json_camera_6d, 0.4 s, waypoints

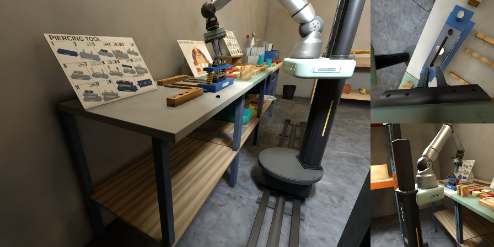R 186 -385 1001, 29 94 20, -96 28 8, 17. Base. Camera 1020, -3 -93 -38
{"arm": {"position": [0.186, -0.385, 1.001], "rotation": [-0.018, 0.215, -0.976, -0.956, 0.281, 0.079], "gripper": 0.017}, "base": [0.000, 0.000, 0.000]}

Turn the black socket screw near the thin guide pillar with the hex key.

{"arm": {"position": [0.194, -0.381, 0.996], "rotation": [-0.427, 0.341, -0.837, -0.897, -0.042, 0.440], "gripper": 0.017}, "base": [0.000, 0.000, 0.000]}
